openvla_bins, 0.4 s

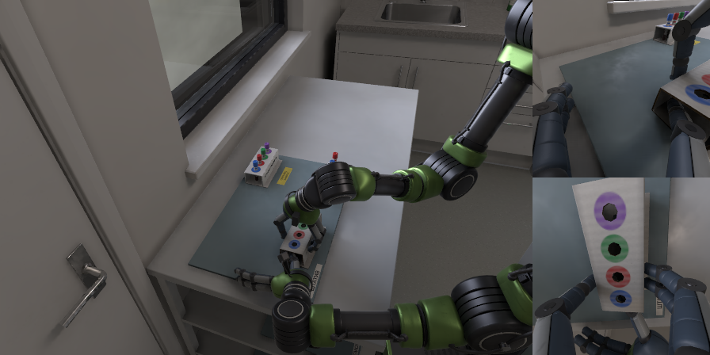R 85 161 923, 1 75 66, 91 27 -32, 59, tips 0 -40 145, 12 36 147, -12 36 147. L 0 218 897, -49 -19 85, 86 -29 43, 126, tips 0 75 146, 12 -74 147, -12 -74 147. Base. Camera 778, -5 -76 -65

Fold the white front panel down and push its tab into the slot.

130 130 129 131 123 134 90 128 122 129 128 131 129 128 131 129 128 128 128 128 128 128 255 128 128 128 128 128 128 128 128 128 128 128 128
